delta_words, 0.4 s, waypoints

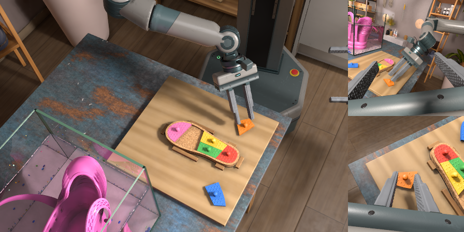R 144 1063 659, 20 82 -54, -94 0 -35, 36. L 371 864 661, -99 7 12, 8 -38 92, 128. Camera 1124, -6 84 54, 100 7 0

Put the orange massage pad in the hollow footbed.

R right 6 down 16 near 12 cw 1 close 36 L right 0 tipaway 0
